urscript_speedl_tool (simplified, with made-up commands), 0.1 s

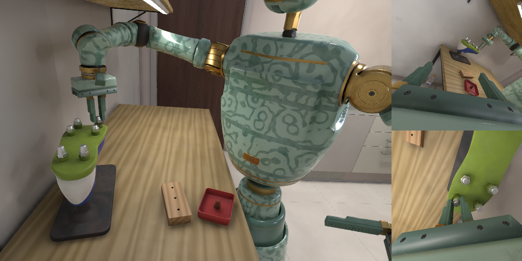R -276 270 642, -1 100 0, -69 -1 -72, 17. L 235 296 223, -94 15 32, 24 -40 88, 110. Base. Camera 497, 3 41 91, 100 -8 0

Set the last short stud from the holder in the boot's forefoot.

right: speedl(in_tool([0.002, 0.003, 0.010, 0.00, 0.00, 0.00]), a=5)
right: rq_move(229)
left: speedl(in_tool([0.000, 0.000, 0.000, 0.00, 0.00, 0.00]), a=5)
left: rq_move(0)
set_base([0.000, 0.000, 0.00])
